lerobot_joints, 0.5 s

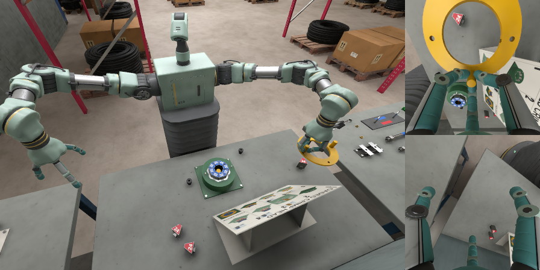R joints -14 112 21 95 -106 114 65, 385 -520 1153, 0 0 -100, 0 100 0, 142, tips 0 -82 147, 71 41 147, -71 41 147. L joints 110 51 -100 78 -121 123 10, 538 386 1117, -2 0 -100, 90 43 -2, 10, tips 0 11 145, 12 -7 146, -12 -7 145. Torso joints 404. Base. Camera 860 -167 1702, -65 21 -73, 30 95 0
{"right_j1.pos": -14.4, "right_j2.pos": 111.9, "right_j3.pos": 21.1, "right_j4.pos": 94.8, "right_j5.pos": -106.1, "right_j6.pos": 114.3, "right_j7.pos": 64.6, "right_grip.pos": 100, "right_thumb_x.pos": 0.0, "right_thumb_y.pos": -81.8, "right_thumb_z.pos": 146.7, "right_index_x.pos": 70.7, "right_index_y.pos": 40.8, "right_index_z.pos": 146.7, "right_middle_x.pos": -70.7, "right_middle_y.pos": 40.8, "right_middle_z.pos": 146.7, "left_j1.pos": 110.0, "left_j2.pos": 51.1, "left_j3.pos": -100.1, "left_j4.pos": 77.8, "left_j5.pos": -120.8, "left_j6.pos": 122.7, "left_j7.pos": 9.7, "left_grip.pos": 7, "left_thumb_x.pos": 0.0, "left_thumb_y.pos": 10.9, "left_thumb_z.pos": 145.4, "left_index_x.pos": 11.7, "left_index_y.pos": -7.0, "left_index_z.pos": 145.7, "left_middle_x.pos": -11.8, "left_middle_y.pos": -7.1, "left_middle_z.pos": 145.1, "t1.pos": 404.3, "forward.pos": 0.0, "left.pos": 0.0, "turn_left.pos": 0.0}

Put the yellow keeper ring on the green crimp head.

{"right_j1.pos": -14.5, "right_j2.pos": 111.9, "right_j3.pos": 21.1, "right_j4.pos": 94.7, "right_j5.pos": -106.1, "right_j6.pos": 114.2, "right_j7.pos": 64.6, "right_grip.pos": 100, "right_thumb_x.pos": 0.0, "right_thumb_y.pos": -81.8, "right_thumb_z.pos": 146.7, "right_index_x.pos": 70.7, "right_index_y.pos": 40.8, "right_index_z.pos": 146.8, "right_middle_x.pos": -70.7, "right_middle_y.pos": 40.8, "right_middle_z.pos": 146.8, "left_j1.pos": 108.7, "left_j2.pos": 39.9, "left_j3.pos": -88.1, "left_j4.pos": 87.6, "left_j5.pos": -123.5, "left_j6.pos": 133.4, "left_j7.pos": 64.5, "left_grip.pos": 24, "left_thumb_x.pos": 0.0, "left_thumb_y.pos": -18.6, "left_thumb_z.pos": 123.7, "left_index_x.pos": -25.2, "left_index_y.pos": 13.1, "left_index_z.pos": 110.8, "left_middle_x.pos": 24.0, "left_middle_y.pos": 13.9, "left_middle_z.pos": 111.4, "t1.pos": 404.4, "forward.pos": -0.1, "left.pos": 0.1, "turn_left.pos": 0.0}
